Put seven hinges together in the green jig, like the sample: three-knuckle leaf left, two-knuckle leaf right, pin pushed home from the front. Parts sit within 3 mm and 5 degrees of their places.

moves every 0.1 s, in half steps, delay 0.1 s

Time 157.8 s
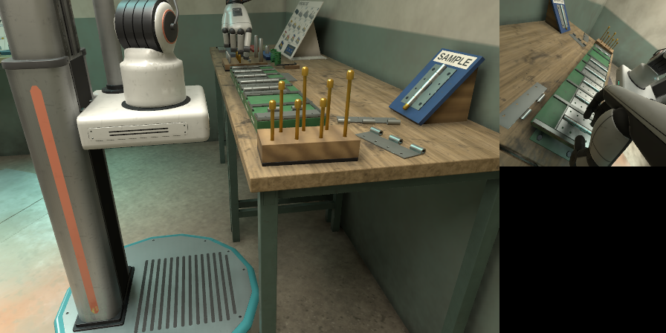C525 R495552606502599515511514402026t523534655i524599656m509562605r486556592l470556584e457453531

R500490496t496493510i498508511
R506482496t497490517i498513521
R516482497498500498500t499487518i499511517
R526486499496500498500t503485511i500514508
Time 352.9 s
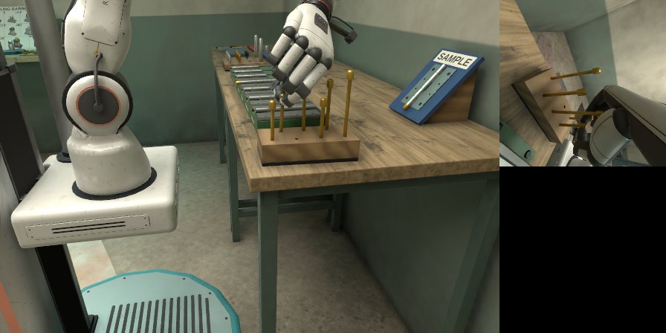C525 R513546421440579490516500401000t524550655i526581658m509562605r486557594l470555584e452456426

Rt502511494i502489493l501501496
Rt502512495i502489494m500500495r500500496
Rt502513495i502488495m500500495r500500496l501501496
R500492500r500500496
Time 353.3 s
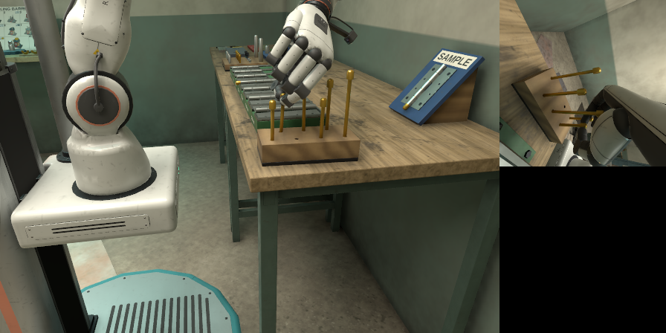C525 R513546421440579490516500401000t524551654i526579656m509562600r486557589l470556580e452456426

R500486500m500500496r500500496l501501497
R498480498i502488494m500500496r500501496l500501497
R498478498
R498484498m500500496r499501496l500501497
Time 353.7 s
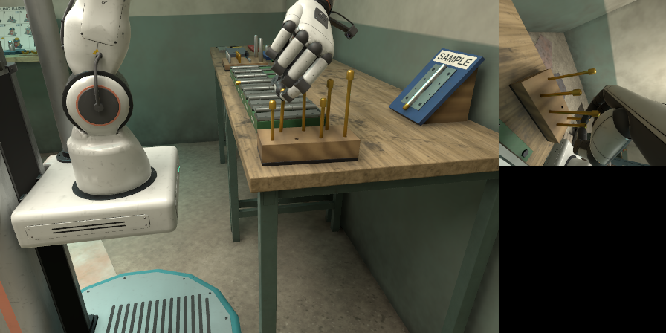C525 R513543420440579490516500401000t524551654i526579656m509562595r486558584l470558576e451456426

Rm500500496r499501496l500501497
hold
R500500500m500502498r500502498l500501498
R500498500
